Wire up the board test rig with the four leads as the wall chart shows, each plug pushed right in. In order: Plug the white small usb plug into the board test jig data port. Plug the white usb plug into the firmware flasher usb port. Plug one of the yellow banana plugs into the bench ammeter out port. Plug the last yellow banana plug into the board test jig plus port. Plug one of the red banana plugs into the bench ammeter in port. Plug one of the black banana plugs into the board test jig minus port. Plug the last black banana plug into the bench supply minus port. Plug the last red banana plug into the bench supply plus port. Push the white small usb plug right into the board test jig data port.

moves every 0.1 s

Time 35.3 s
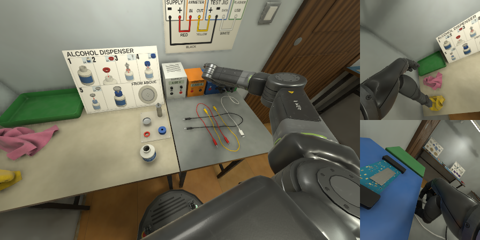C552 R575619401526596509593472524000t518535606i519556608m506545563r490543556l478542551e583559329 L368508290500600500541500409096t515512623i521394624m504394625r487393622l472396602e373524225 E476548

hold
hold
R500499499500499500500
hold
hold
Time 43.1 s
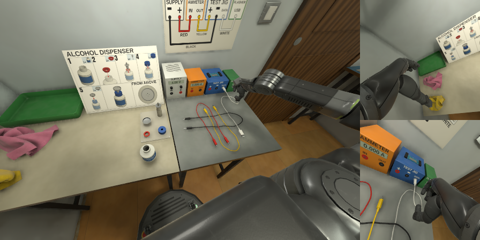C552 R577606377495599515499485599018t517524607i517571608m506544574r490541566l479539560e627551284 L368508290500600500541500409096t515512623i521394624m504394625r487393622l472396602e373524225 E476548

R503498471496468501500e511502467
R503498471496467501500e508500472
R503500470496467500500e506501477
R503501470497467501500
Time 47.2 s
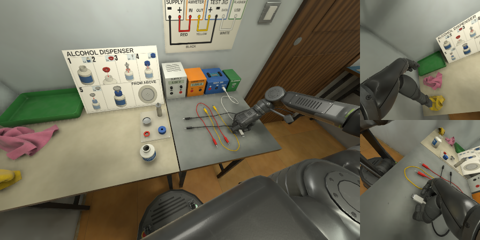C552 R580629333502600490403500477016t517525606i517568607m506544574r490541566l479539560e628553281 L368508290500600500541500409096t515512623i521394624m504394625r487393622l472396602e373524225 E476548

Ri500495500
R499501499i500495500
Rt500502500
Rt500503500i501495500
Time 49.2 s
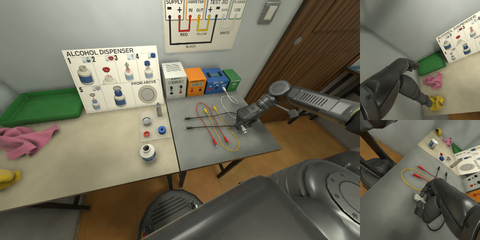C552 R581621336502600490402500480002t518535605i518559608m507544564r490541557l479541552e628552280 L368508290500600500541500409096t515512623i521394624m504394625r487393622l472396602e373524225 E476548

R509471526500521502500
R509483524499529502500
R508489522499532502500t502518491r500501499e505503487
R508491521500532502500e505505486
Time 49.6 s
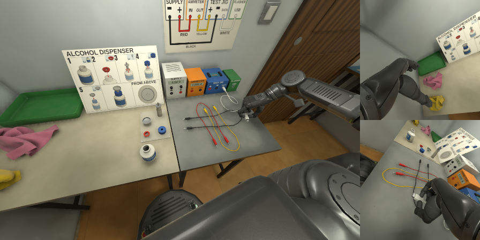C552 R584613346496599490401497514002t518535605i518559608m507545563r490542556l478542551e629552278 L368508290500600500541500409096t515512623i521394624m504394625r487393622l472396602e373524225 E476548

R508492522501532502500
R507494522501532502500
R507496521501532502500
R507497521501532502500
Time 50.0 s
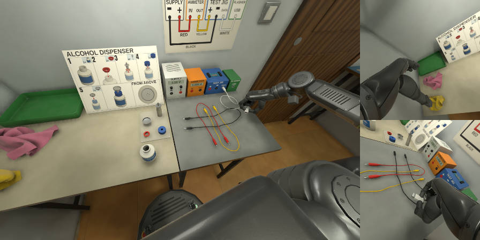C552 R586611354490599493413495550002t518535605i518559608m507545563r490543556l478542551e630553273 L368508290500600500541500409096t515512623i521394624m504394625r487393622l472396602e373524225 E476548

R507497522502533501500
R507498521502533501500
R507498521502532501500
R506500520502532502500e501496497
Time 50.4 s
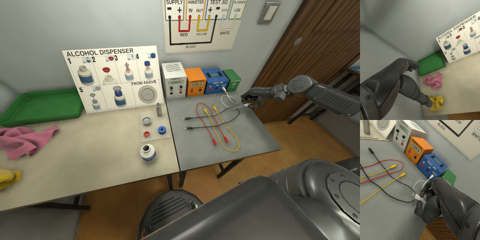C552 R590610363486599501448492585002t518534605i518559608m507545563r490543556l478542551e631552270 L368508290500600500541500409096t515512623i521394624m504394625r487393622l472396602e373524225 E476548

R505501520502532501500e500496500
R505501519502533501500e499496505
R504502518502533500500e498497509
R503501518502533500500i505478482e498502512
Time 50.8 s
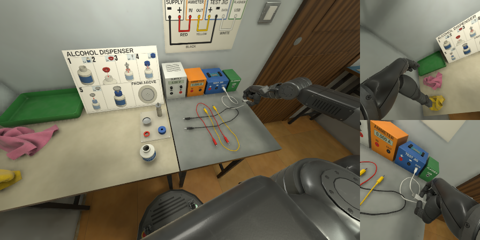C552 R592611371487599509488489599002t518534605i518559608m507545563r490543556l478542551e630550272 L368508290500600500541500409096t515512623i521394624m504394625r487393622l472396602e373524225 E476548

R504504516502533500500e496503516
R504502516503533500500
R503504515503533500500
R502503515503533499500
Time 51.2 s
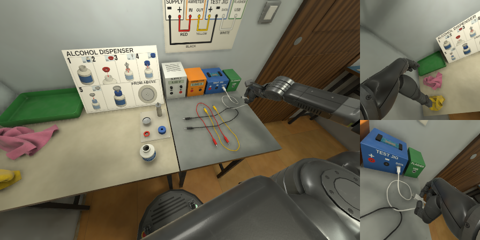C552 R594612378492598517532487594002t518534605i518559608m507545563r490543556l478542551e628551279 L368508290500600500541500409096t515512623i521394624m504394625r487393622l472396602e373524225 E476548

R502504513502533499500
R502504511502533499500
R501504510502533499500
R500504510502533498500
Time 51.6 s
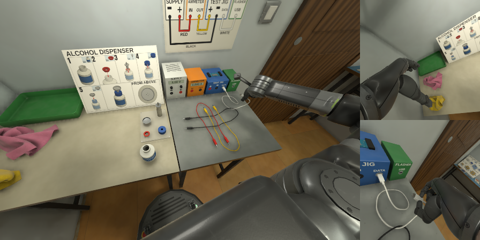C552 R595614383501598521568484571002t518534605i518559608m507545563r490543556l478542551e623552292 L368508290500600500541500409096t515512623i521394624m504394625r487393622l472396602e373524225 E476548

R499504509501533498500
R499505508501532498500t502518492e473501539
R499505507501531498500
R499505507501526498500
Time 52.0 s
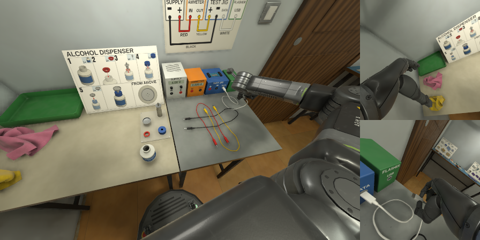C552 R595616386512597521591481536002t518534605i518558608m507545563r490543556l478542551e613553307 L368508290500600500541500409096t515512623i521394624m504394625r487393622l472396602e373524225 E476548

R498508507500517499500
R499507506499509500500
hold
R500500500500501500500
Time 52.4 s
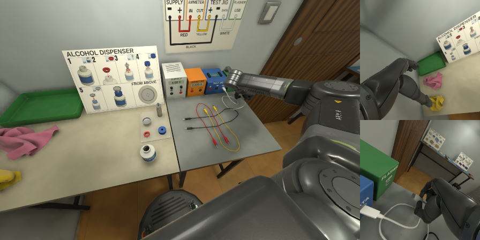C552 R595619389516597517596480520002t518534605i518558608m507545563r490543556l478542551e607555313 L368508290500600500541500409096t515512623i521394624m504394625r487393622l472396602e373524225 E476548

hold
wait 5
R500498499
R501498499
hold
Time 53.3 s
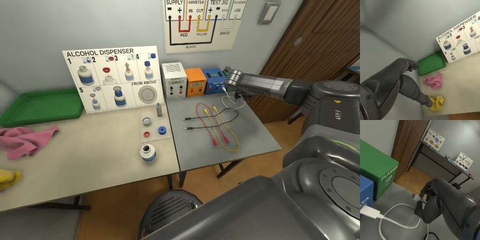C552 R595619389516597518596480520002t518534605i518558608m507545563r490543556l478542551e607555313 L368508290500600500541500409096t515512623i521394624m504394625r487393622l472396602e373524225 E476548

hold
hold
R498499508497499498500
R496499518495499497500
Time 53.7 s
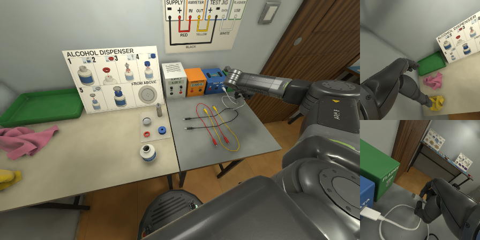C552 R595619391518597516596479521002t518534605i519558608m507545563r490543556l478542551e606555314 L368508290500600500541500409096t515512623i521394624m504394625r487393622l472396602e373524225 E476548

R494499527494499497500i505478481
R494499530495499497500
R494498527
R495498521499500499500
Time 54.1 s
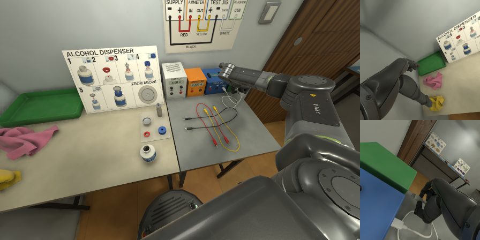C552 R593619401521597510595478523002t518534605i519558608m507545563r490543556l478542551e596557322 L368508290500600500541500409096t515512623i521394624m504394625r487393622l472396602e373524225 E476548

R497498514t501518493
R498498508e491498505
R499498503
R499498501
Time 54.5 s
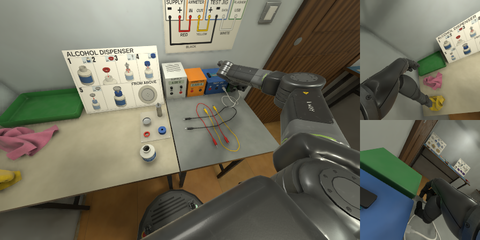C552 R592619404521597510595478523003t517533606i519558608m507545563r490543556l478542551e591556325 L368508290500600500541500409096t515512623i521394624m504394625r487393622l472396602e373524225 E476548

hold
hold
hold
R500499501
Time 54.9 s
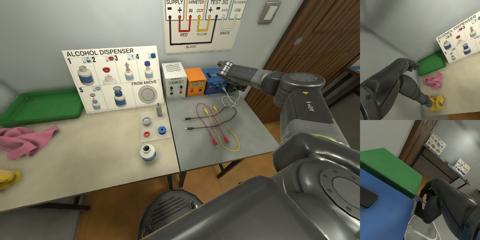C552 R592619405521597510595478523003t517533606i519558608m507545563r490543556l478542551e591556325 L368508290500600500541500409096t515512623i521394624m504394625r487393622l472396602e373524225 E476548

R500499502
R499499503
R499499503
R499499503
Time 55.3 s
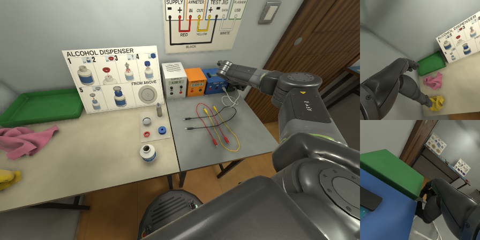C552 R592619406521597510595478523003t517533606i519558608m507545563r490543556l478542551e590557325 L368508290500600500541500409096t515512623i521394624m504394625r487393622l472396602e373524225 E476548

R499499503
R499499503t503519491
hold
R499499502
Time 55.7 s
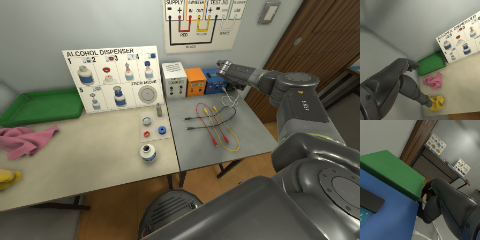C552 R592619407521597510595478523003t517533606i519558608m507545563r490543556l478542551e589557326 L368508290500600500541500409096t515512623i521394624m504394625r487393622l472396602e373524225 E476548

hold
hold
R500499502
hold
hold
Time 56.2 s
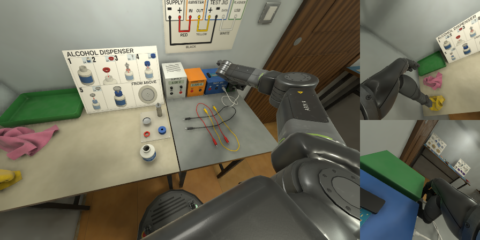C552 R592619407521597510595478523003t516533606i519558608m507545563r490543556l478542551e588557327 L368508290500600500541500409096t515512623i521394624m504394625r487393622l472396602e373524225 E476548

hold
R498499504
R497499506
R496499507
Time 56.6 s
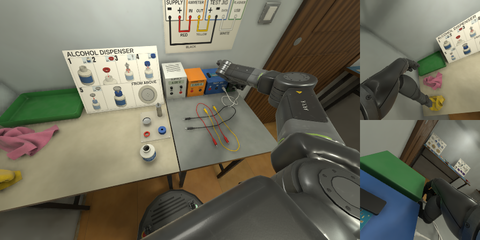C552 R592619408521597510595477523003t516533606i519558608m507545563r490543556l478542551e587557327 L368508290500600500541500409096t515512623i521394624m504394625r487393622l472396602e373524225 E476548

R496499507
R496499506
hold
hold
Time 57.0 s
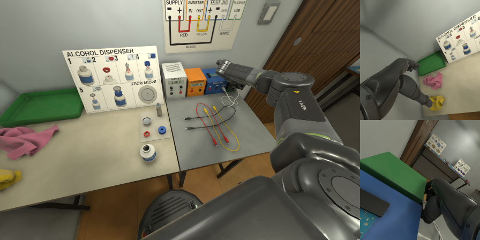C552 R591619409521597510595477522003t515534606i519558608m507545563r490543556l478542551e586558328 L368508290500600500541500409096t515512623i521394624m504394625r487393622l472396602e373524225 E476548

R497499505t506518492
R496499505
R496499506
hold
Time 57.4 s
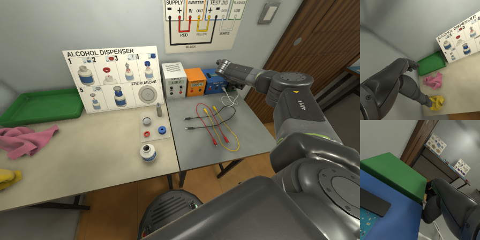C552 R591619409521597510595477522003t516533606i519558608m507545563r490543556l478542551e586558328 L368508290500600500541500409096t515512623i521394624m504394625r487393622l472396602e373524226 E476548

hold
hold
hold
hold
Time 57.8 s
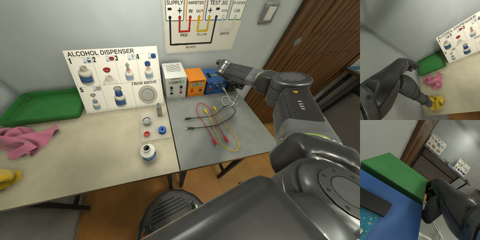C552 R591619410521597510595477522003t516533606i519558608m507545563r490543556l478542551e586558328 L368508290500600500541500409096t515512623i521394624m504394625r487393622l472396602e373524226 E476548

R498500502
R499500500
R500499499
R501499498
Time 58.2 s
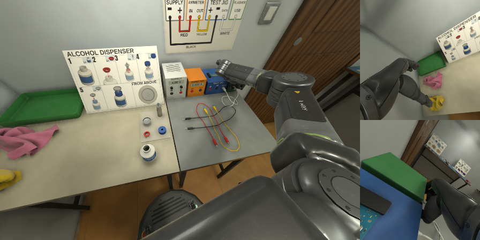C552 R591619409521597510595478523003t517533606i519558608m507545563r490543556l478542551e587558327 L368508290500600500541500409096t515512623i521394624m504394625r487393622l472396602e373524225 E476548

hold
hold
hold
Rt502510497i502488492
Rt499500500i500499500
